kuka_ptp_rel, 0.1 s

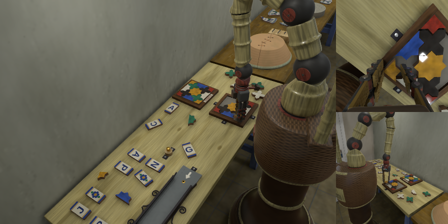R joints 31 27 33 129 0 -9 -56, 285 -154 903, 0 0 -100, 42 -91 0, 39. Torso joints 391. Base. Camera 252 1015 1963, 26 -70 -67, -96 -28 -8

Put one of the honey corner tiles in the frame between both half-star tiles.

PTP_REL {A1 -0.02, A2 0.41, A3 0.25, A4 -0.32, A5 0.00, A6 -0.33, A7 0.02}
GRIP(34.5)
